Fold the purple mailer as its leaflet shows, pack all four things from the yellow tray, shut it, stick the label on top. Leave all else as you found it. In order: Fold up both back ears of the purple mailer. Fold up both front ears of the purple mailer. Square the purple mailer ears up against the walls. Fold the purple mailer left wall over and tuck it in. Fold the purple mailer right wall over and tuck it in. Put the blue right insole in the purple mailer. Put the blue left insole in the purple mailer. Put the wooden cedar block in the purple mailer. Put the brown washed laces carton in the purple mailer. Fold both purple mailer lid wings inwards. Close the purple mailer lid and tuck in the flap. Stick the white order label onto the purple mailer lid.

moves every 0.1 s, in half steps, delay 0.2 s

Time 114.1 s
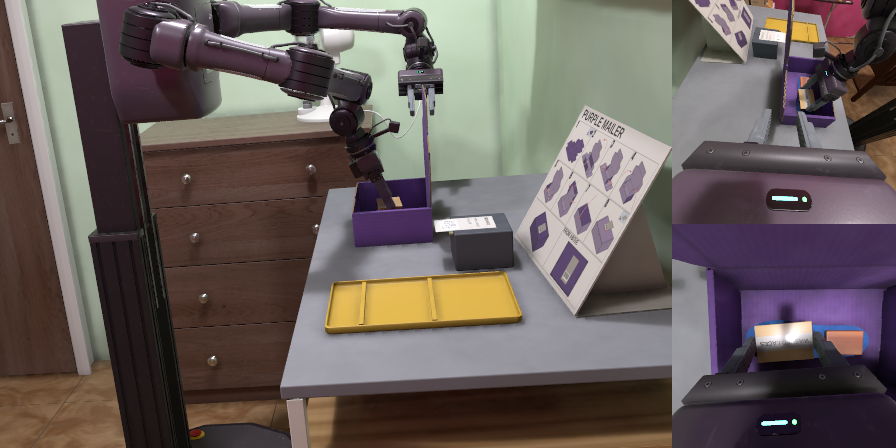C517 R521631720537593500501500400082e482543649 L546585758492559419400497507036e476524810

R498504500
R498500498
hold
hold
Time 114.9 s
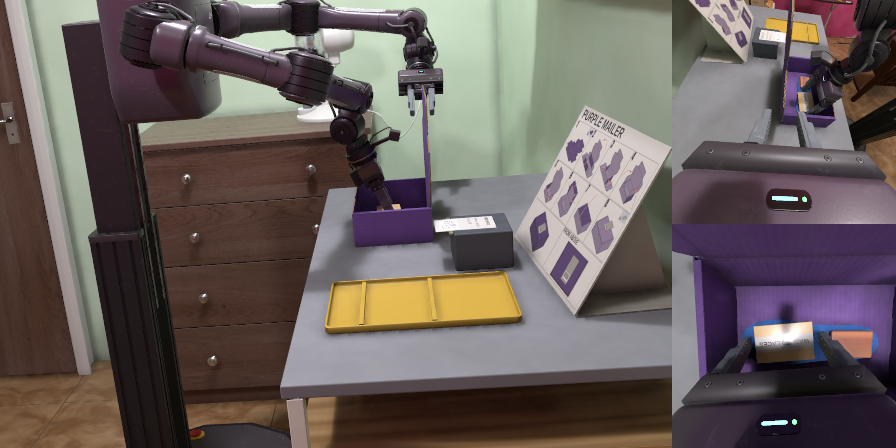C517 R521634720538593500501500400098e481545650 L546585759492559419400497507036e476524810

Re498488504 Le509490485
Re495486508 Le512484483
Re495484508 Le512482483
Re495480510 L494500495e512480481
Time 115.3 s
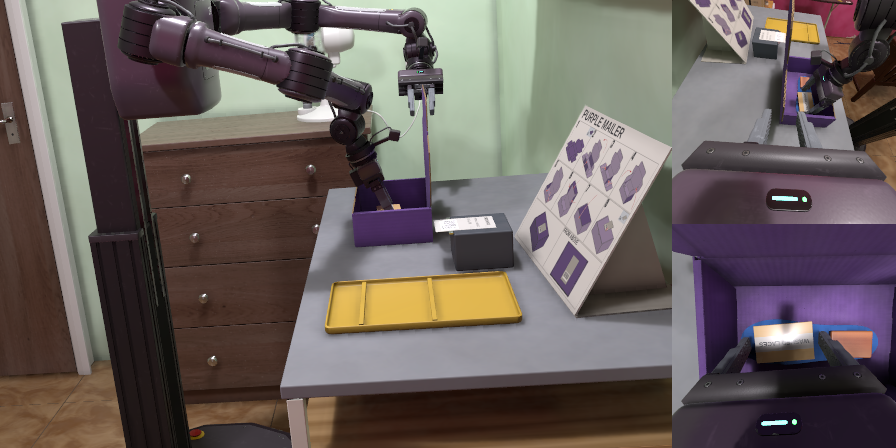C517 R521634720538593500501500400098e481544650 L546585759492559419400497507036e476523810

Re493478509 Le512480481
R498498498e493480509 Le512480481
Re495482510 Le512484481
Re495486508 L494496497e512488483
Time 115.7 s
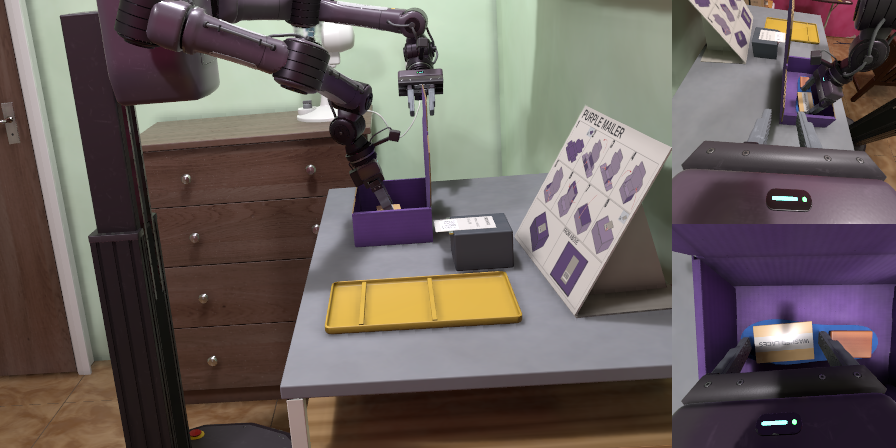C517 R521634720537593500501500400098e480539652 L546586759492559419400497507036e477519808

Le509490485
hold
hold
hold
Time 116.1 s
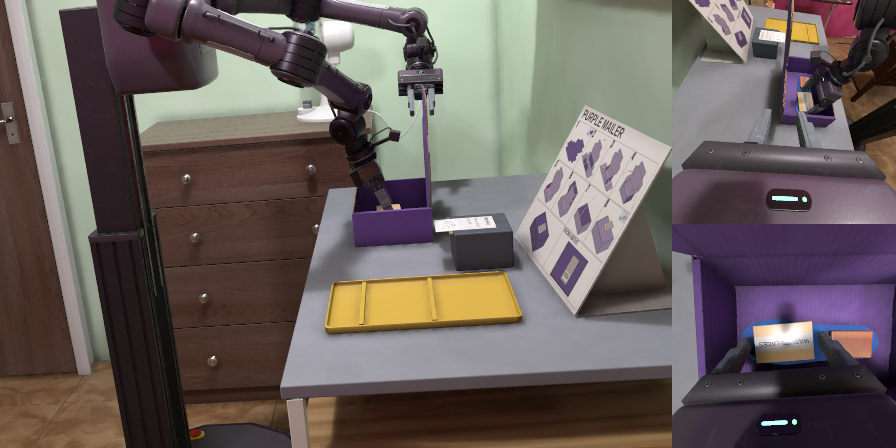C517 R521634720538593500501500400098e478536653 L546586759492559419400497507036e478515806

hold
R498452498
R498410496502498498500
R499400492502496498500e517456471
